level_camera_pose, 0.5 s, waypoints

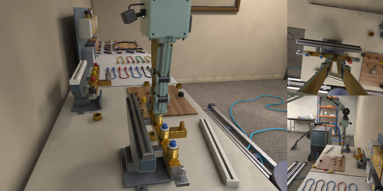R 40 215 463, 0 100 0, -16 0 99, 16. Base. Camera 379, 0 39 92, 100 -1 0
R510554366500600500484500599016 B500500500

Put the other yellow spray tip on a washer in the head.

R510553366500600500484500599031
